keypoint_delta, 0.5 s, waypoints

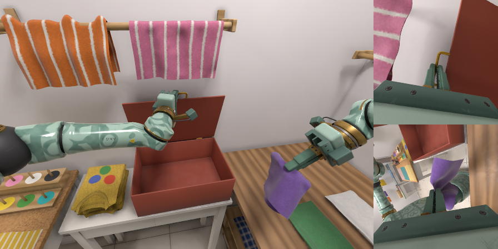R 276 325 277, -71 70 -11, 69 72 10, 3. L -41 233 531, 19 -9 98, -2 100 10, 7. Base. Head 0 34. Camera 661, 0 57 82, 100 0 0

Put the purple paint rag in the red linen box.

R500500499504503501497496500 L499500513498487499498496499 B500500500
